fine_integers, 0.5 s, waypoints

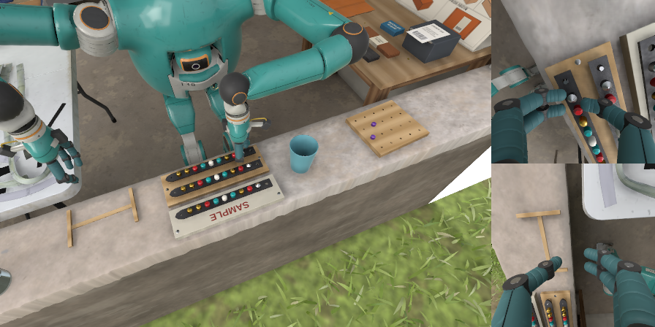R 381 -398 123, -1 1 -100, -100 0 1, 33, tips 0 -25 145, 12 24 146, -12 24 147. L 426 32 35, -1 1 -100, 91 -42 -1, 18, tips 0 18 129, 12 -17 131, -12 -17 131. Base. Camera 901 -101 679, -55 16 -82, 36 93 -5
38074,-39764,12255,-22146,22216,214,3260,0,-2539,14509,1152,2425,14631,-1151,2437,14660,42611,3174,3464,-26363,-16921,43,1846,0,1841,12949,1152,-1695,13086,-1152,-1735,13107,0,0,0

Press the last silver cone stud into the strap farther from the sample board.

38072,-39765,12242,-22147,22216,216,3276,0,-2617,14512,1152,2355,14640,-1151,2448,14654,41421,5172,9723,-26365,-16920,32,4990,0,3397,13143,1152,-3290,13186,-1151,-3316,13205,7,0,0
